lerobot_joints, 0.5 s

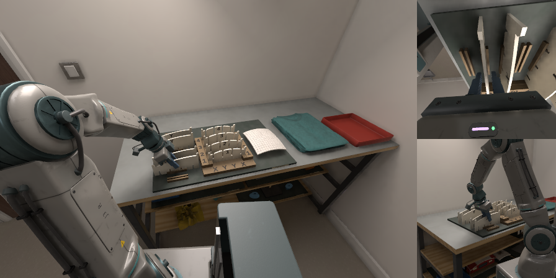R joints 42 17 -43 120 -19 47 98, 42 -416 68, -42 -8 -90, 19 -98 0, 22. Torso joints 430. Base. Head -93 39. Camera -80 64 592, -3 -77 -63, -100 5 0
{"j1.pos": 41.7, "j2.pos": 17.0, "j3.pos": -43.2, "j4.pos": 120.1, "j5.pos": -19.0, "j6.pos": 46.7, "j7.pos": 98.5, "grip.pos": 20, "t1.pos": 429.8, "forward.pos": 0.0, "left.pos": 0.0, "turn_left.pos": 0.0, "pan.pos": -92.6, "tilt.pos": 39.3}

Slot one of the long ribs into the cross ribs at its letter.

{"j1.pos": 41.7, "j2.pos": 17.0, "j3.pos": -43.2, "j4.pos": 120.1, "j5.pos": -19.0, "j6.pos": 46.7, "j7.pos": 98.4, "grip.pos": 0, "t1.pos": 429.8, "forward.pos": 0.0, "left.pos": 0.0, "turn_left.pos": 0.0, "pan.pos": -92.6, "tilt.pos": 39.3}
